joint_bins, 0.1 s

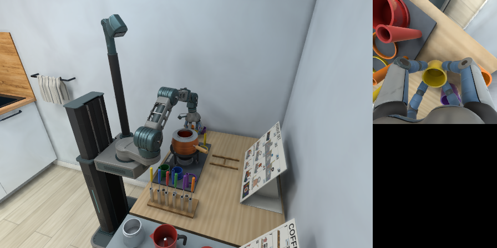R joints 15 -97 47 71 17 64 -13, 337 414 896, 12 -8 -99, 18 98 -5, 52, tips 0 -36 156, 35 0 157, 0 35 157, -36 0 157. Torso joints 593. Base. Camera 656 -794 1671, -26 83 -49, 95 30 0

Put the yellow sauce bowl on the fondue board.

126 131 122 127 133 136 130 60 128 128 128 128 128 128 128 128 128 128 128 128 128 128 128 128
